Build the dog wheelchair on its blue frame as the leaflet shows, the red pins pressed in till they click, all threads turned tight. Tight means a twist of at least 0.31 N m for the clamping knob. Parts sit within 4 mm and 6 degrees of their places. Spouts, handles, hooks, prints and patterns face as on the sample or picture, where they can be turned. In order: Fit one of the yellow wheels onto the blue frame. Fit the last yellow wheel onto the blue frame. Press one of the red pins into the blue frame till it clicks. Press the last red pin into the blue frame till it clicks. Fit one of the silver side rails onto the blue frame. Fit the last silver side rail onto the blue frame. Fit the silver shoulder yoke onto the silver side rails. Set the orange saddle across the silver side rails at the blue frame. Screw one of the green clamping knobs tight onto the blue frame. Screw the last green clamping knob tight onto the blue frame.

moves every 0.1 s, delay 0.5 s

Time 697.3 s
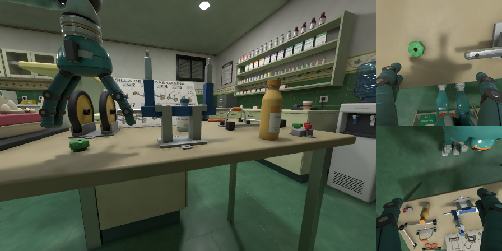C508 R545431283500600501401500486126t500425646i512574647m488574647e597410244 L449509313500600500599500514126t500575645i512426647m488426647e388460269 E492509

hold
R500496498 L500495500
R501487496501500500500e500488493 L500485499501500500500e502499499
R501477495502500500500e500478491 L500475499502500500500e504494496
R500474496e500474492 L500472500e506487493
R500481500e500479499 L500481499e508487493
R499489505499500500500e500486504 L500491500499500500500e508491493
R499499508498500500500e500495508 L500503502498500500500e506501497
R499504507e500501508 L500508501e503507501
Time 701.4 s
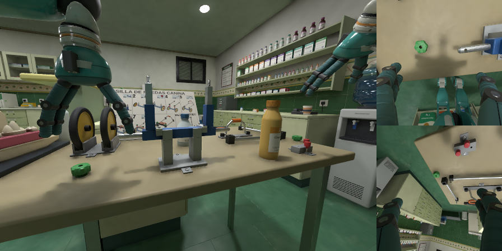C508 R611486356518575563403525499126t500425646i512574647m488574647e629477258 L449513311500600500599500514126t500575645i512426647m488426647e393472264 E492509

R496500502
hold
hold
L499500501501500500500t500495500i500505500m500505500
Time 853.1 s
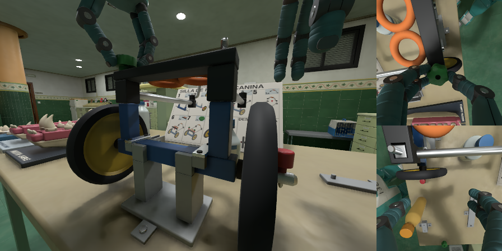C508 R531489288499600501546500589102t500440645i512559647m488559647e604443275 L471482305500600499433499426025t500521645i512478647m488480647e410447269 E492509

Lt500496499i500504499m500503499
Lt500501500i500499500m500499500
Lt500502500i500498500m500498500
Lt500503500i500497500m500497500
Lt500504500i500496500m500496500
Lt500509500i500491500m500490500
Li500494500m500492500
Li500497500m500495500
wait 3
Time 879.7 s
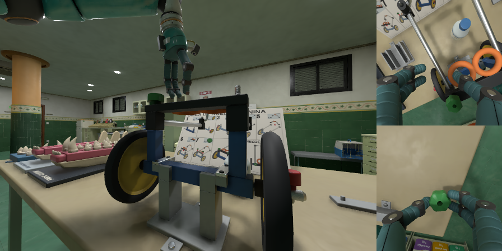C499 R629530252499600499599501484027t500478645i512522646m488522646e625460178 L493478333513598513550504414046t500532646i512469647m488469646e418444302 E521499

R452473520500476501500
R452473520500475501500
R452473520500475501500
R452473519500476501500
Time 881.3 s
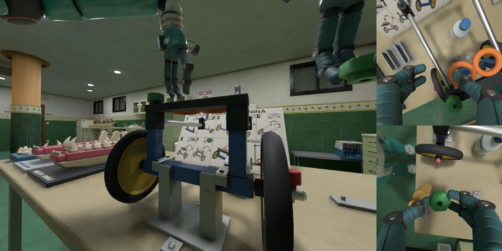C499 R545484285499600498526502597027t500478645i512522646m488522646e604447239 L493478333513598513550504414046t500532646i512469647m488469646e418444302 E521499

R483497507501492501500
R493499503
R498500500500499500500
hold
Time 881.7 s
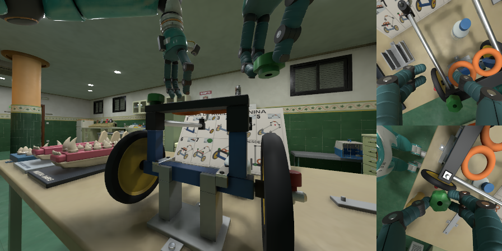C499 R524479294499600498493502600027t500478645i512522646m488522646e585441251 L493478333513598512550504414046t500532646i512469647m488469646e419444302 E521499

hold
hold
hold
hold
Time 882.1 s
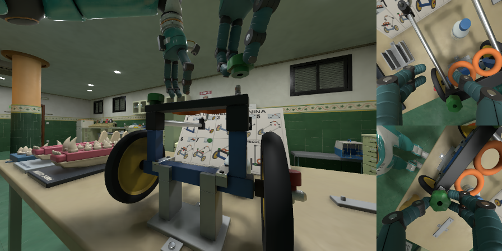C499 R518478296498600498482502598027t500478645i512522646m488522646e577441256 L493478333513598513550504414046t500532646i512469647m488469646e419444302 E521499

R501500501
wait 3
R498502500502501499500
R497504500503502498500
R497506500503502498500
R498507500
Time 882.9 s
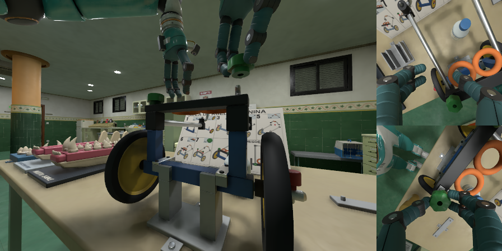C499 R518478296498600498482502598027t500478645i512522646m488522646e577441256 L493478333513598513550504414046t500532646i512469647m488469646e418444302 E521499

hold
hold
R500500500
hold
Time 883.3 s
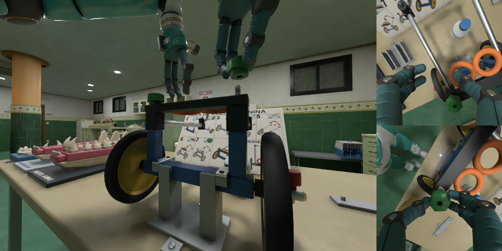C499 R517479297500600500484500599027t500478645i512522646m488522646e577441256 L493478333513598513550504414046t500532646i512469647m488469646e418444302 E521499

hold
R500502500500500499500
R500503500
R500503500
R500503500500499500500
R500503500
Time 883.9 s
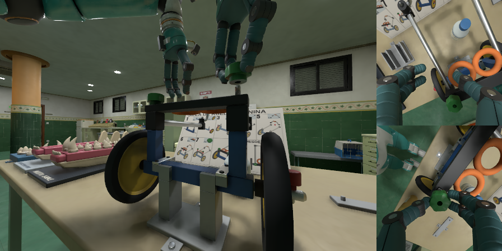C499 R517481297500600502485498599027t500478645i512522646m488522646e577441256 L493478333513598513550504414046t500532646i512469647m488469646e419444302 E521499

R500503500
R500504500
R500504500
R500503500
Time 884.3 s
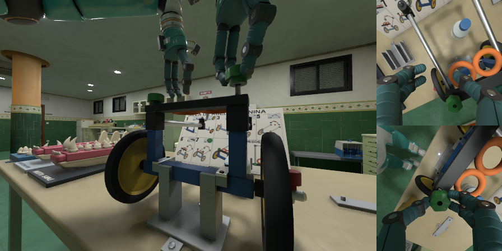C499 R517482297501600502485498599027t500478645i512522646m488522646e577441256 L493478333513598513550504414046t500532646i512469647m488469646e419444302 E521499

hold
hold
hold
R500502501
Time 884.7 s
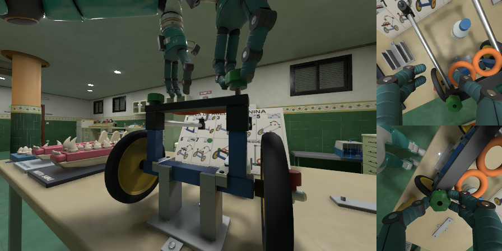C499 R517484297501600502484498599027t500478645i512522646m488522646e578442256 L493478333513598513550504414046t500532646i512469647m488469646e418444302 E521499

R500504501
R500505500
R500504500
hold
hold
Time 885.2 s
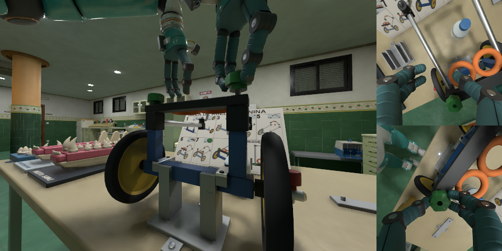C499 R517484297501600502484498599027t500478645i512522646m488522646e578442256 L493478333513598513550504414046t500532646i512469647m488469646e418444302 E521499

hold
R500502500499513500500
R500502500499527499500
R499502500500542499500e496489496 L500500500
R499502500500553499500
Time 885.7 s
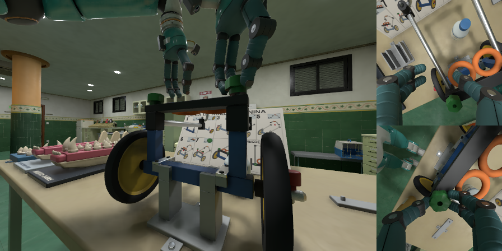C499 R517486297501600502484498599027t500479645i512522646m488522646e578443257 L493478333513598513550504414046t500532646i512469647m488469646e418444302 E521499

R500502500499559499500t500514496i500486496
R500502501499561499500e494487495
R500502501499561499500
R500502500499561499500
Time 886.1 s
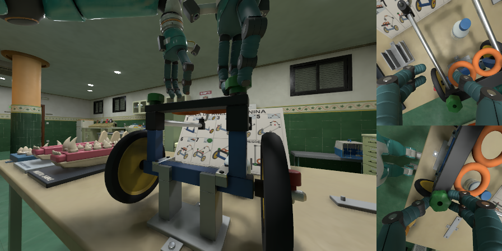C499 R517486297502600501510499599027t500479645i512522646m488522646e578442256 L493478333513598512550504414046t500532646i512469647m488469646e418444302 E521499

R500502500499561499500
R500502500499561498500e496487492
R500502500499561498500
R500502500499561499500e495485491
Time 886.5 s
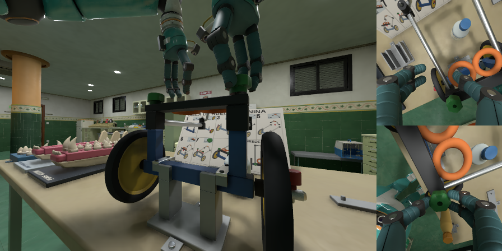C499 R517485297502600498582499557027t500478645i512522646m488522646e576437254 L493478333513598512550504414046t500532646i512469647m488469646e419444302 E521499

R500502500499561499500
R500502500499560499500
R500502500499560499500e494485489
R500502500498561499500
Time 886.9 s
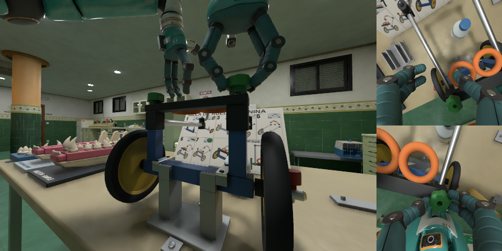C499 R517485297500600496596499473027t500478645i512522646m488522646e574432251 L493478333513598513550504414046t500532646i512469647m488469646e418444302 E521499

R500502500498561499500
R500502500498560499500e489484488
R499502500499560499500
R499502499499561498500
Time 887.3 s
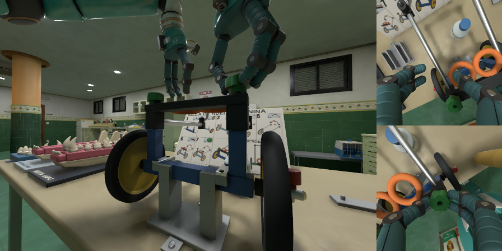C499 R517485297497600497540498408027t500478645i512522646m488522646e572426247 L493478333513598513550504414046t500532646i512469647m488469646e418444302 E521499

R499502499498561499500
R498502499498560499500
R499502500499560499500e477485487
R498502500499558499500
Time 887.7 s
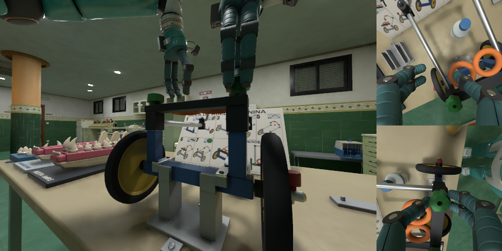C499 R517486297495600499454497411027t500478645i512522646m488522646e569420242 L493478333513598513550504414046t500532646i512469647m488469646e418444302 E521499

R498502500499548500500e489494494
R499502500500535500500e502502502
R499502501500519500500
hold
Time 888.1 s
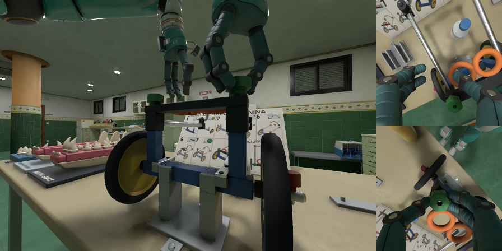C499 R517486297497600501402497480027t500478645i512522646m488522646e562413237 L493478333513598512550504414046t500532646i512469647m488469646e418444302 E521499

R498502500500501501500
hold
hold
hold
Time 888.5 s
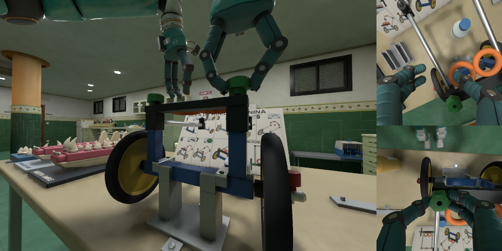C499 R517486297499600503409498541027t500478645i512522646m488522646e557410234 L493478333513598512550504414046t500532646i512469647m488469646e418444302 E521499

R499501501t500512496i500490497m500492498
R500500501t500504499i500497499m500497499
Rt500499500i500501500m500501500
R500501501500498500500t500498500i500502500m500502500
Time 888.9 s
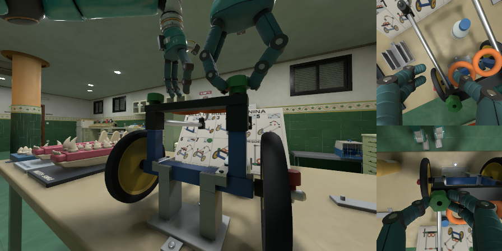C499 R517486297498600503410497544027t500478645i512522646m488522646e557410234 L493478333513598513550504414046t500532646i512469647m488469646e418444302 E521499

R500501500500488500500t500497500i500503500m500503500
R499501500500474501500t500496500i500504500m500504500e519511510
R500500501501459501500t500492500i500507500m500506500
R501500502501447501500m500505500
R500500501501441501500m500504500
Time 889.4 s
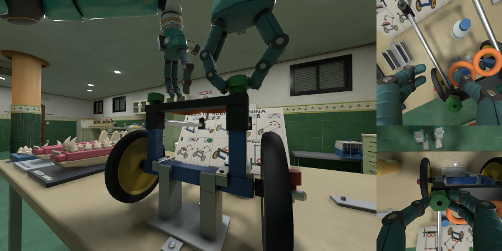C499 R517485297498600502410497543029t500476645i512523647m488523646e557410234 L493478333513598513550504414046t500532646i512469647m488469646e418444302 E521499

R499500501501441501500t500499500
R499500500501441501500
R499500500500440501500
R499500500500440501500
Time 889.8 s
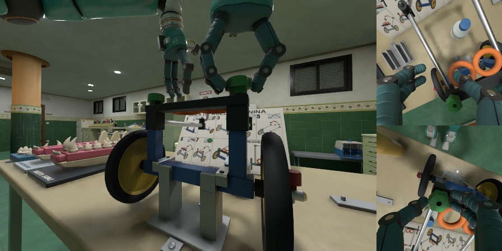C499 R517486297497600502400497499040t500470646i512528647m488528646e563414237 L493478333513598513550504414046t500532646i512469647m488469646e418444302 E521499

R499500500501440501500
R499501499501440502500e505514509
R499501499501441501500
R499500499501442501500
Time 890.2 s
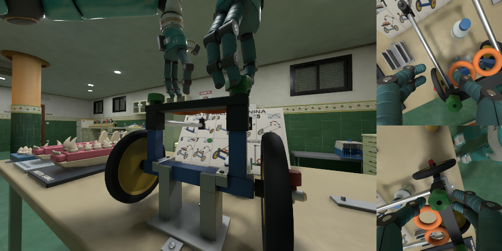C499 R517486297496600499437497422046t500468646i512531647m488531646e571421243 L493478333513598513550504414046t500532646i512469647m488469646e418444302 E521499

R500499499501442501500e501508506
R500501499500442501500
R500501499500441501500
R500500499501440501500e503511506
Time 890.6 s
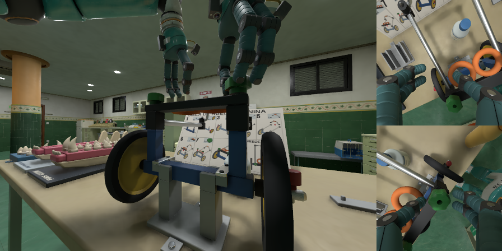C499 R517486297497600496521497402046t500468646i512531647m488531646e574428248 L493478333513598513550504414046t500532646i512469647m488469646e418444302 E521499

R501500499501440501500
R501500499501440501500
R501502500500440501500
R501500500500440501500e503511505
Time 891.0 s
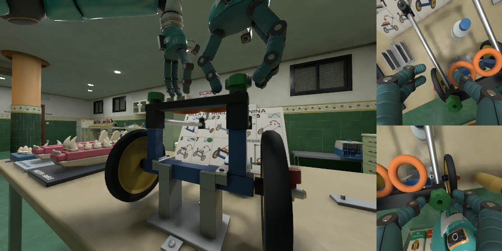C499 R516485297500600495588498452046t500468646i512531647m488531646e575432252 L493477333513598513550504414046t500532646i512469647m488469646e419444302 E521499

R501500500500441501500
R501500500501441501500
R501501500500440501500e504511504
R501500500500440501500
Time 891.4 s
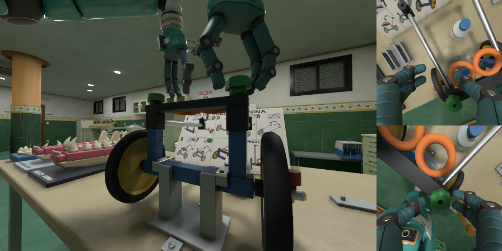C499 R517486296502600498592499538046t500468646i512531647m488531646e576438255 L493478333513598513550504414046t500532646i512469647m488469646e419444302 E521499

R501500501500441501500
R501500501501451501500e504505500
R500500500500464501500
R500499500500480501500
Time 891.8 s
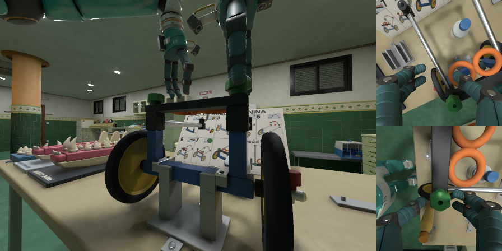C499 R517486297502600500529499596046t500468646i512531647m488531646e577443257 L493478333513598513550504414046t500532646i512469647m488469646e418444302 E521499

hold
hold
hold
R500500499499500500500t500503500i500496500m500497500
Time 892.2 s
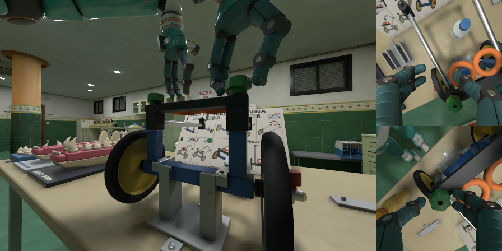C499 R518486297501600503454498589046t500468646i512531647m488531646e579448258 L493478333513598513550504414046t500532646i512469647m488469646e418444302 E521499

R499499498498500500500t500505500i500495500m500496500
R499500498498500500500t500505500i500495500m500496500
Rt500505500i500495500m500496500
R500500500t500505500i500495500m500496500
R500500500500502500500t500505500i500495500m500496500
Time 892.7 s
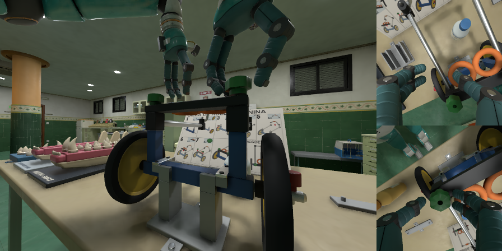C499 R517486297500600502444498583046t500468646i512531647m488531646e579448258 L493478333513598512550504414046t500532646i512469647m488469646e418444302 E521499

R500500500500512500500t500505500i500495500m500496500
R500500500499525499500t500502500i500499500m500496500e499486494
R499500500499541499500t500504499i500497499m500498500e498478490
R499500500500554499500t500509497i500493498m500493498
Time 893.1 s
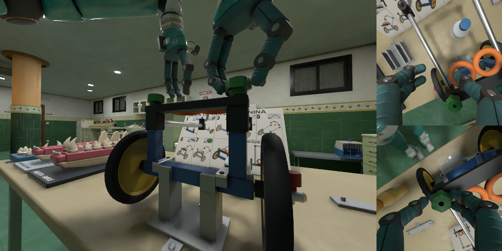C499 R517486296500600500444500583037t500473646i512526647m488527646e579448259 L493478333513598513550504414046t500532646i512469647m488469646e418444302 E521499

R500500500500559499500t500515494i500488496m500488496
R500500500499560499500t500515494i500488496m500487496e497486493
R500500500499560499500t500515494i500487496m500486496
R499499500499560499500
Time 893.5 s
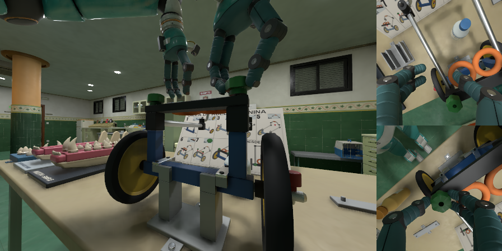C499 R517486296500600499460501592028t500477646i512522647m488524647e578446258 L493478333513598512550504414046t500532646i512469647m488469646e418444302 E521499

R500499500499560499500e495486493
R500499500499560499500
R500499500500559499500
R500499501500558499500
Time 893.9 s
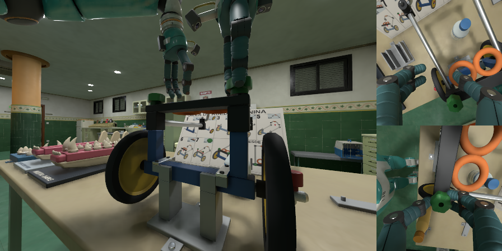C499 R516486296500600499540501592025t500480645i512520646m488523646e577439254 L493478333513598512550504414046t500532646i512469647m488469646e418444302 E521499

R500499501499558499500
R500499501499559499500
R499499500499560499500
R500500500499560499500
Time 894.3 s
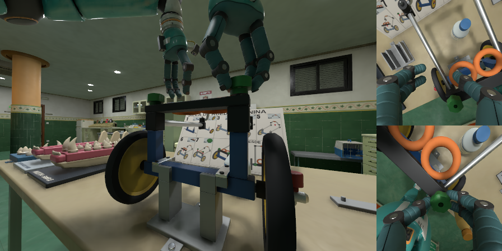C499 R516486297500600498596501527024t500480645i512520646m488523646e575433251 L493478333513598513550504414046t500532646i512469647m488469646e418444301 E521499

R500500500499560499500e492484489 Le500499500
R499500500499560499500
R499500500500560499500
R499500500500559499500
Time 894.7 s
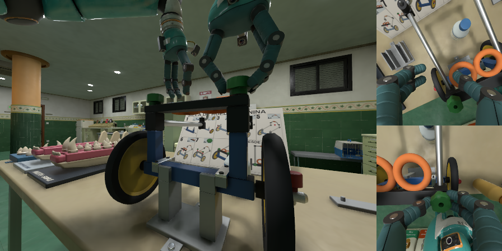C499 R517486297499600498583500444024t500480645i512520646m488523646e573429249 L493478333513598512550504414046t500532646i512469647m488469646e418444302 E521499

R499500500499559499500e485484488
R498500500499560499500
R498500500499560499500
R498500500499560499500
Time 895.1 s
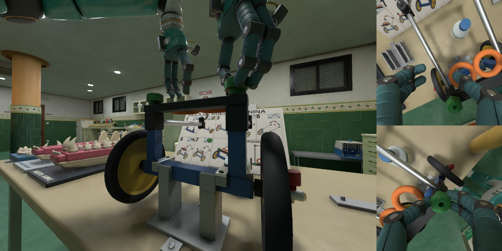C499 R517486297498600498509498400024t500480645i512520646m488523646e570422245 L493478333513598512550504414046t500532646i512469647m488469646e418443302 E521499

R498500500499559499500
R498500500499557499500
R498500500500548499500e491495496
R498500500500536499500t500515495i500490497e503502502
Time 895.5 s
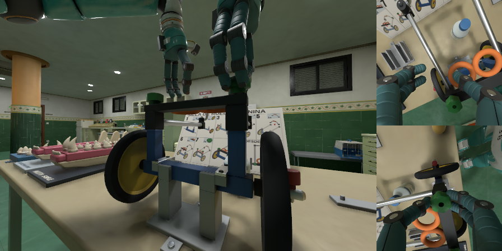C499 R518486297498600500429498430024t500480645i512520646m488523646e565415239 L493478333513598512550504414046t500532646i512469647m488469646e418443302 E521499

R499500501500521500500
hold
R499500501500501500500
hold
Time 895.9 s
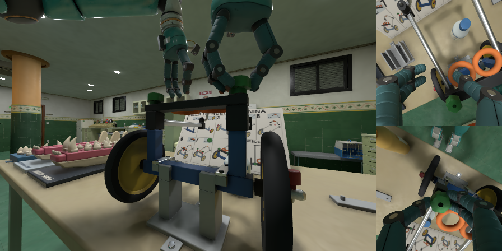C499 R518486297499600500400499498024t500479645i512519646m488522646e557410235 L493478333513598513550504414046t500532646i512469647m488469646e418443302 E521499

Rt500513495i500492497m500489496
R500500500t500506499i500496499m500495499
Rt500499500i500501500m500501500
Rt500498500i500502500m500502500
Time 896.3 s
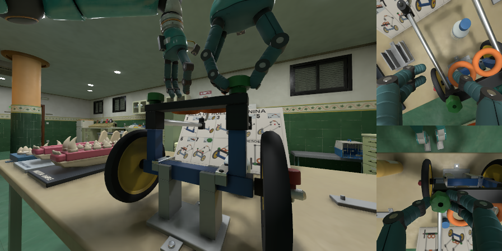C499 R517486296499600500410499543024t500479645i512519646m488522646e558410235 L493478333513598513550504414046t500532646i512469647m488469646e418443302 E521499

Rt500497500i500503500m500503500
R500501500500490500500t500496500i500504500m500504500
R501501501500477500500t500491500i500511500m500508500
R501500501500462500500t500493500i500509500m500506500
R501500502501449501500i500506500
R501500502501442501500m500501500
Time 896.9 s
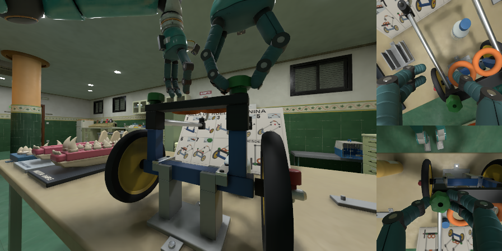C499 R518486296499600500410499543028t500477645i512521647m488524647e558410235 L493478333513598513550504414046t500532646i512469647m488469646e418443302 E521499

R500501501501440501500t500499500
R499500501501440501500
R499500501500440501500
R499500502500440501500
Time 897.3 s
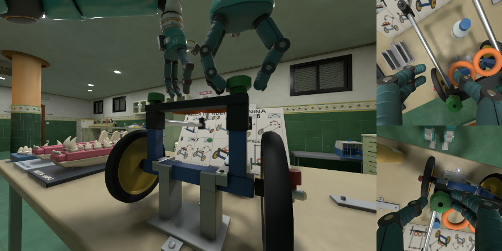C499 R518486297499600500401499512042t500470645i512529647m488530647e561412237 L493478333513598513550504414046t500532646i512469647m488469646e418443302 E521499

R499500501501440501500e507513510
R499500500501441501500
R498500500501441501500
R498501500500440501500
